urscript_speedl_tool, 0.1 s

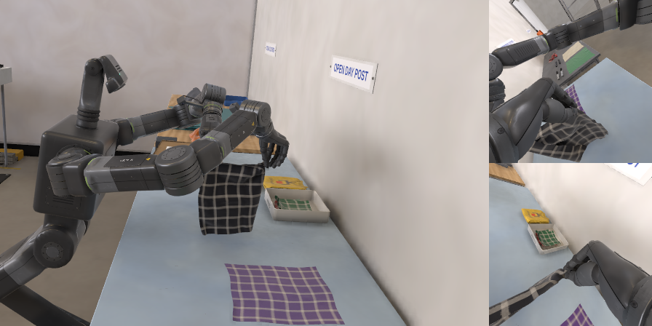R 110 380 1358, -1 97 23, 71 -16 69, 0, tips 12 42 124, 22 51 126, 4 49 125, -13 47 122, -27 49 110. L -87 381 1340, 1 98 -17, -8 17 98, 0, tips 15 -41 125, 21 -52 126, 4 -49 126, -13 -47 121, -28 -49 109. Base. Camera 674, 3 28 96, 100 -10 0

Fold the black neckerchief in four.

speedl(in_tool([0.020, 0.016, 0.004, -0.09, 0.17, 0.60]), a=5) # right
rq_move(255) # right
set_thumb([0.000, 0.000, 0.000]) # right
set_index([0.000, 0.000, 0.000]) # right
set_middle([0.000, 0.000, 0.000]) # right
set_ring([0.000, 0.000, 0.000]) # right
set_little([0.000, 0.000, 0.000]) # right
speedl(in_tool([-0.004, 0.023, -0.005, 0.08, 0.01, 0.04]), a=5) # left
rq_move(255) # left
set_thumb([0.000, 0.000, 0.000]) # left
set_index([0.000, 0.000, 0.000]) # left
set_middle([0.000, 0.000, 0.000]) # left
set_ring([0.000, 0.000, 0.000]) # left
set_little([0.000, 0.000, 0.000]) # left
set_base([0.000, 0.000, 0.00])
